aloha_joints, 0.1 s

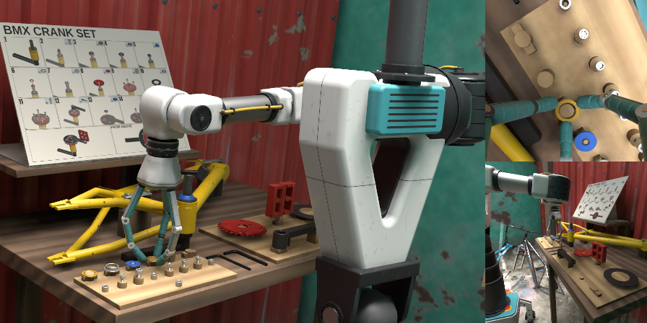R joints 86 17 -94 114 81 -88 -31, 469 81 26, 0 0 -100, -62 78 0, 25, tips 0 -18 199, 17 11 199, -17 10 199. Torso joints 306. Base. Camera -675 800 531, 76 -61 -22, -60 -79 11
[1.501, 0.291, -1.637, 1.984, 1.407, -1.531, -0.544, 0.15, 0.000, -0.018, 0.199, 0.017, 0.011, 0.199, -0.017, 0.010, 0.199, 0.306, 0.000, 0.000, 0.000]

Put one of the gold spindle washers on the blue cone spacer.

[1.512, 0.291, -1.626, 1.990, 1.421, -1.540, -0.541, 0.06, 0.000, -0.013, 0.198, 0.010, 0.006, 0.197, -0.010, 0.006, 0.197, 0.306, 0.000, 0.000, 0.000]
